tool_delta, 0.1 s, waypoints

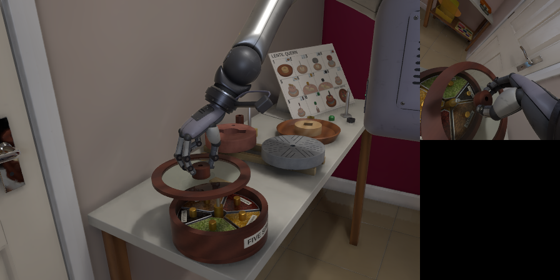R -32 281 594, -1 100 0, -92 0 -39, 27, tips 12 18 104, 20 57 105, 6 58 106, -8 36 47. Base. Camera 418, -2 36 93, 100 5 0

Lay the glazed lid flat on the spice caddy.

R531480515500501487485t503522493i498490497m499490496r500501500 B500500500
